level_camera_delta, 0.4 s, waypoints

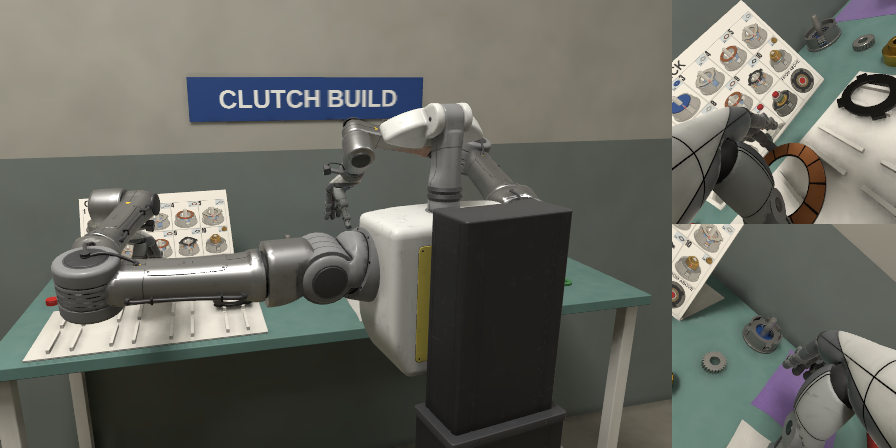R 2 351 1420, 0 100 0, -37 0 93, 104, tips 9 -10 133, 25 112 135, 7 113 135, -11 113 131. L -477 449 1222, 0 100 -1, -7 -1 -100, 104, tips 9 8 132, 27 -136 123, 8 -108 138, -15 -139 120. Base. Camera 564, 0 25 97, 100 0 0

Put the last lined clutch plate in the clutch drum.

R500500500500500500500 L638493587501527499495t502489502m500514500r500500500 B500500500
